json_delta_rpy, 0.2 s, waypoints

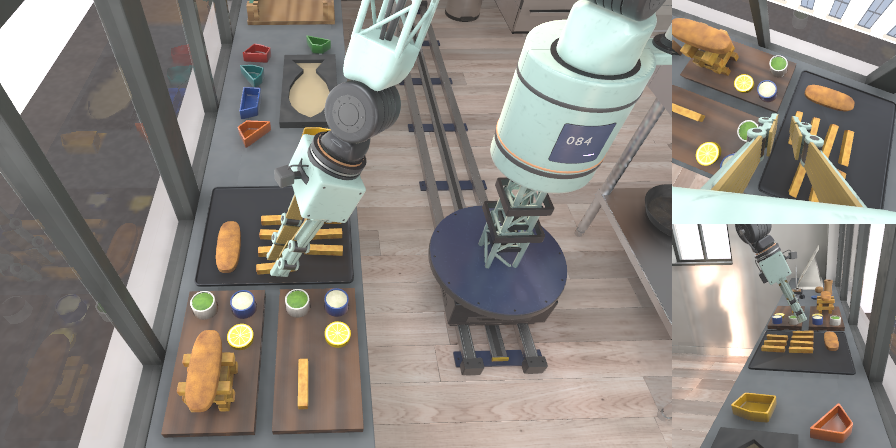R 489 -713 80, 11 -42 -90, -97 -23 -1, 26. Camera 1009 -631 793, -64 3 -76, 3 100 1

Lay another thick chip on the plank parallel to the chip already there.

{"arm": {"position": {"x": -26.4, "y": -3.7, "z": -11.7}, "rotation": {"roll": -1.5, "pitch": 0.5, "yaw": -7.5}}}
